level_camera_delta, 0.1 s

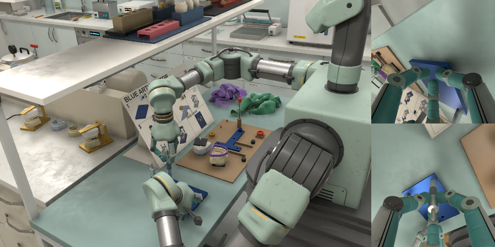R -97 654 951, 0 100 0, 99 0 -10, 10, tips 0 -13 145, 11 6 145, -11 7 145. L -30 730 810, 27 74 61, -31 67 -68, 11, tips 0 13 146, 12 -7 146, -12 -6 147. Base. Camera 763, -3 48 88, 100 6 0

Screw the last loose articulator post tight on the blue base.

R500500500500567500491t500517490i477488484m522488485 L501505500500500499511t500516505i500500500m500500500 B500500500
